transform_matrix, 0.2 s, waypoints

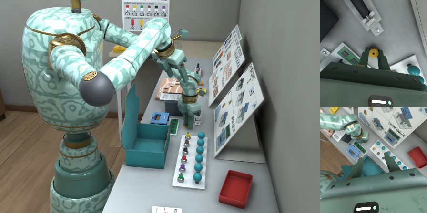R 442 -220 320, 37 37 -85, 71 -71 0, 60. L 511 -32 16, -1 0 -100, 49 -87 0, 25. Base. Camera 352 -1306 721, 2 90 -43, 100 -2 0
right matrix: 0.601 0.709 0.369 0.442 0.603 -0.706 0.372 -0.220 0.524 -0.001 -0.851 0.320; gripper: 0.060
left matrix: 0.869 0.495 -0.006 0.511 0.495 -0.869 -0.004 -0.032 -0.007 0.000 -1.000 0.016; gripper: 0.025
base: 0.000 0.000 0.000

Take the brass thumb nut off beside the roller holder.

right matrix: 0.601 0.709 0.369 0.442 0.603 -0.706 0.372 -0.219 0.524 -0.001 -0.852 0.319
left matrix: 0.869 0.495 -0.006 0.511 0.495 -0.869 -0.004 -0.032 -0.007 0.001 -1.000 0.015; gripper: 0.042
